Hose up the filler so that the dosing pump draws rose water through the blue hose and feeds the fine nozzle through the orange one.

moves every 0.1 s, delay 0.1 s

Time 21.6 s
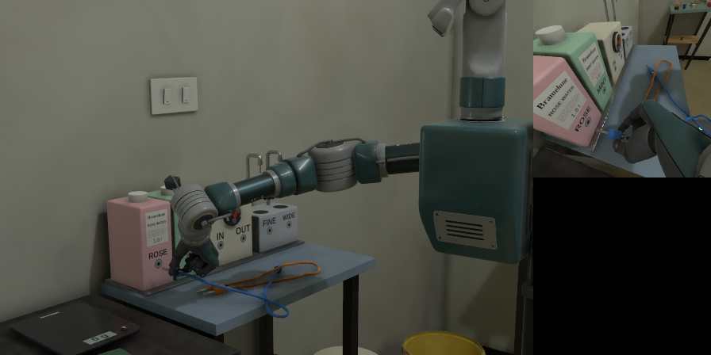C509 R451609591441577525564526572004t515534624i515561625m507545563r490543556l478542551e534553596

R498499508501502501500
R497500509501502502500
R498500509501502502500
R498499507
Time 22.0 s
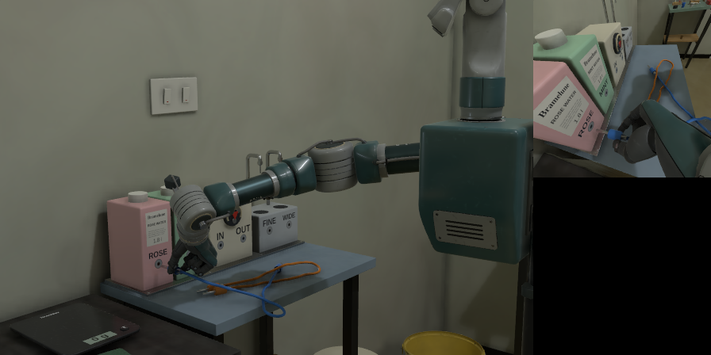C509 R450609594441576527565526571004t515534624i515561625m507545563r490543556l478542551e534553596

R496499505
R495499503
R496499503
R496499504
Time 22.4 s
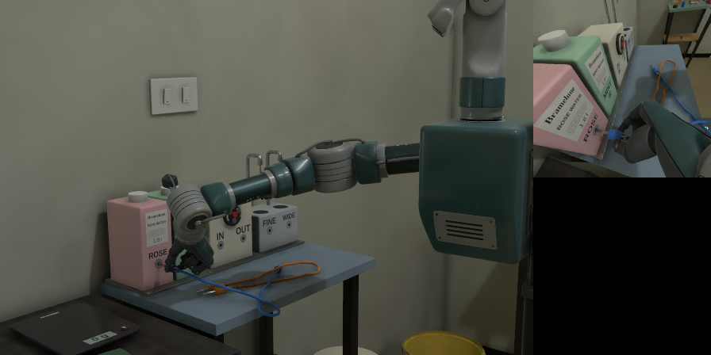C509 R448609597440575528566526570004t515534624i515561625m507545563r490543556l478542551e534553595

R496499504501500501500
R496499503502501502500
R497499502503502504500e499507494
R497499502502501505500
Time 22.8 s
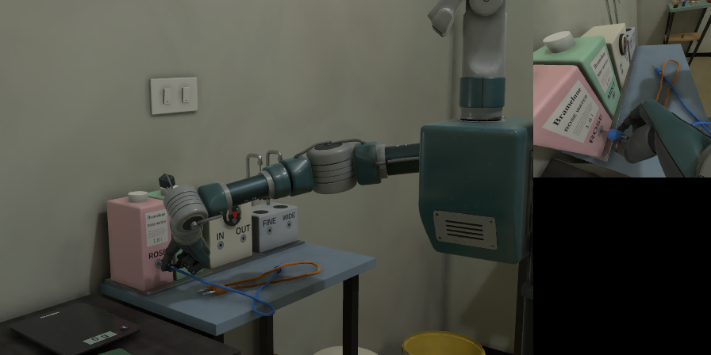C509 R446609599439573530566526570004t515534624i515561625m507545563r490543556l478542551e533553593

R497500504501501506500t504517494i503482493
R496500505501502507500t504520493i504479492
R495500506500502507500t505523491i505476490
R494499507499501506500t504526489i505473488
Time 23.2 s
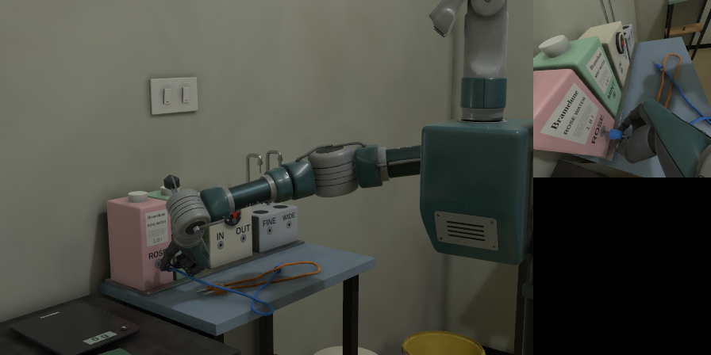C509 R445609599435569532566530569003t514535624i515562625m507545563r490543556l478542551e534555594

R495499506498500505500t505528487i506470486
R496498505t505529486i506468485
Rt506529487
R496498504500500501500
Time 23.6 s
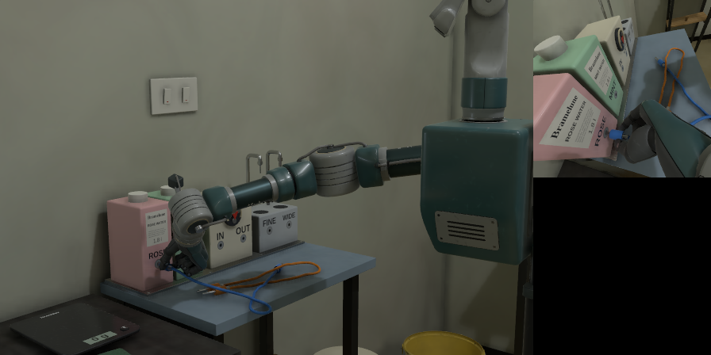C509 R444609600431565531564535568002t513536623i515562625m507545563r490543556l478542551e535556596

hold
R497498503e500504499
R499499501t505520492i504476490m500500502r500499502l500499501
R502499499t503504498i501491497m500499504r500498506l501498505
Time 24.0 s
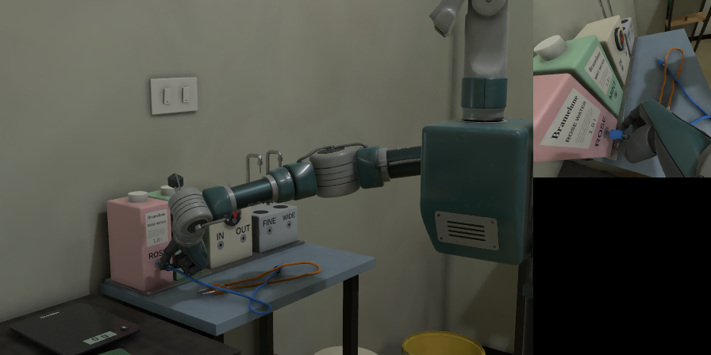C509 R444609600431566531565536568002t512536623i515562625m507545563r490543556l478542551e535556596

R502499499t502493501i500503500m500499509r500498509l501498508
R502499498t502492501i500505500m500499506
R505499496500498500500t502492501l500499505
R508500495500497500500t501495500i500503500m500500502r500500502l500500503
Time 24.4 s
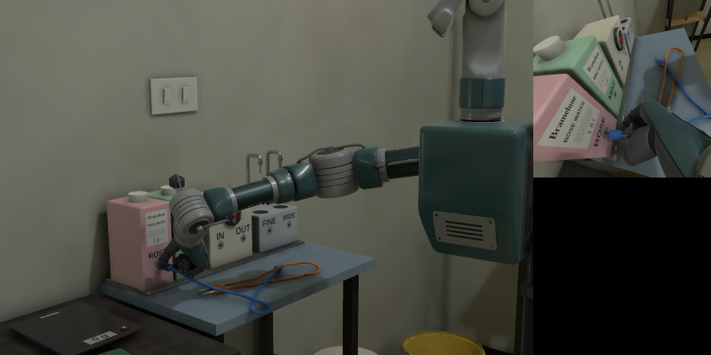C509 R444609600431565532564536568008t514531624i515565625m507543570r490540564l479539558e535557597

R509501496500497500500t500499500i500501500m500500502l500500503
R509501496499497499500t500505500i500497500m500500504l501500501
Ri500495500
R501499499500499500500t500505500l500500499
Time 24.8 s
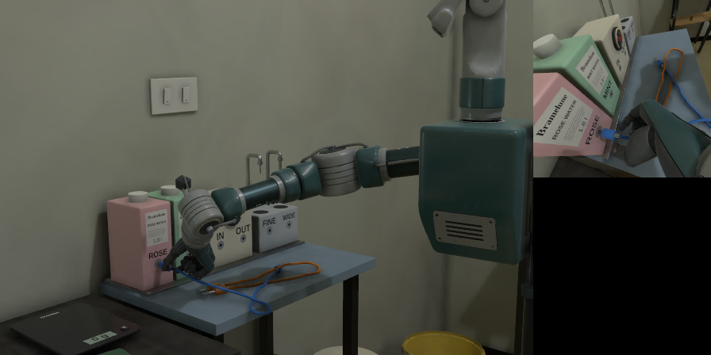C509 R448609598430566528561536570013t515527624i515567625m507543572r490540566l479539561e537557602

R499500500t500504500i500495500l500500499
Rt500504500i501495500
R500499500t500504500i501495500
R500499501t500504500i501495500
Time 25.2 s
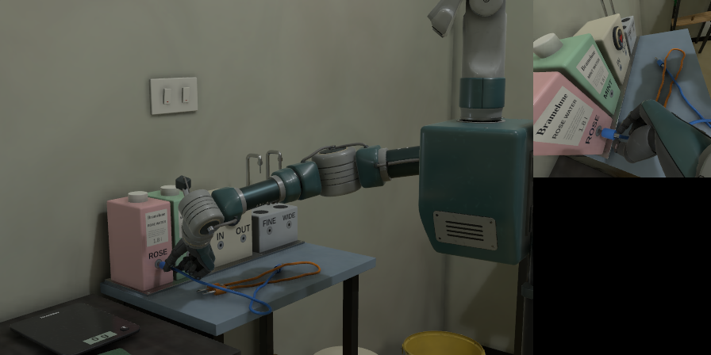C509 R447609598430566527561536571003t515534624i516560626m507543574r490540566l479539560e537557602

R498499502497500502500t499504500i500495500
R496499503495500505500t500502500i499500500
R495499505493500506500t501507498i501492497m500500499l500500499
R494500506492500507500t502509497i502489496m500500497r500500497l500500498
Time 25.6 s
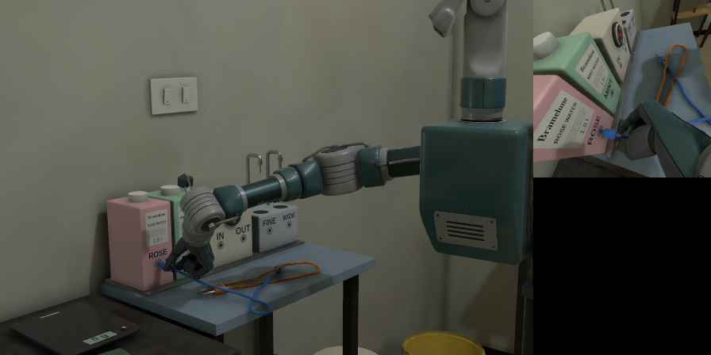C509 R447609598427564524559542569000t514537625i515559626m507543574r490540566l479539560e538557604

R494500507491500509500l501500497
R492500508490500510500i502489497m500500497r500500497
R491500510490500510500t502507498m500500498l500501498
R490500511490499511500m500500498
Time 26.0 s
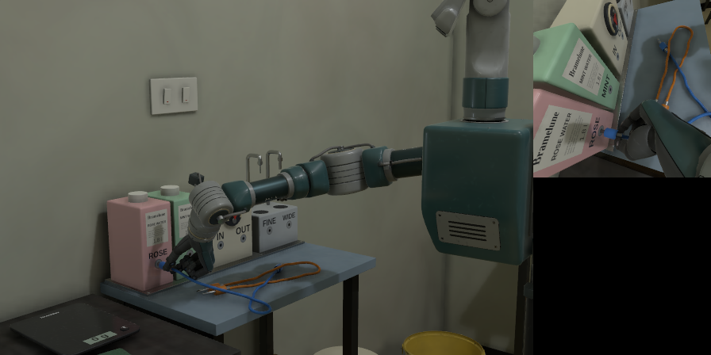C509 R446609599420558515554558561000t514538624i516559626m507544571r490540563l479539557e541559610

R489500511489500512500
R488500512489500512500
R487501512488500512500
R487501512489500512500
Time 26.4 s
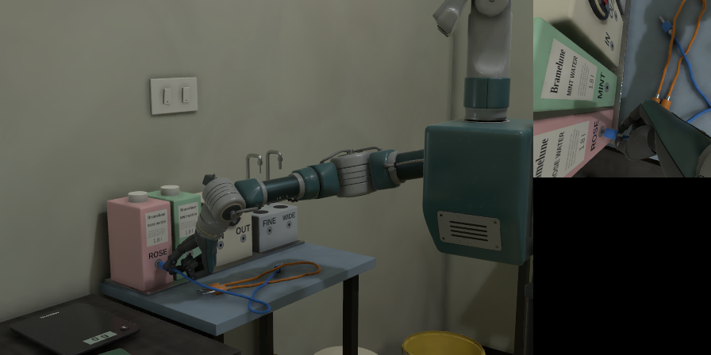C509 R446609600412547506544575550000t511538624i515561627m507544570r490540562l478540556e547562618

R491502509493500508500t508509498i503484495m500500499r500501499l501500499
R492501507
Rt511511498i503482495m500500498r500501498l501500498
Rt511512497i503481494m500500498
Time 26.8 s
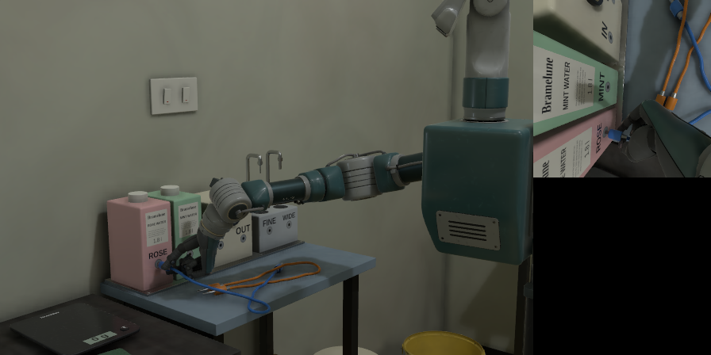C509 R444609601408540501537583542000t505538623i516561627m507544569r490541561l479540555e551565622

R493500506r500500498
R497500502t511507499i502486495m500500501r500500501l500500501
R501500498t510497501i500497498m499500502r500500502
R503500497t510491502i500504499r500500504
R504499496t509491501i499505499m500500502r500501503l500500502
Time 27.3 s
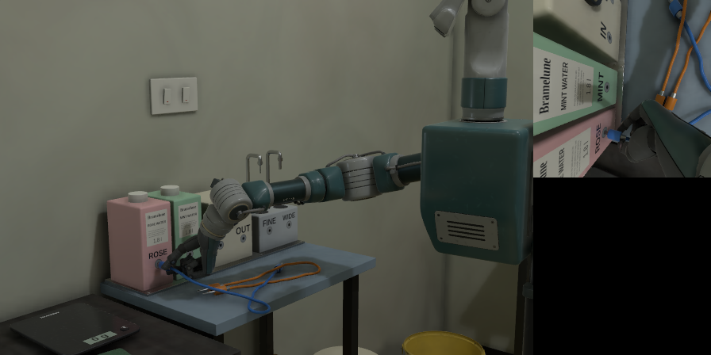C509 R445609601408540501537583543000t506537623i516560627m507544568r490541560l479540555e551565623

R503498497503501499500t509492501i499506499m500500502r500500502l500499503
R503498496506501496500t504496500m500500502r500500502l500499503
R502499495509501493500t501499500i500501500m500500502l500500504
R502499495512501491500t499501500m500500502r500499501l500500504
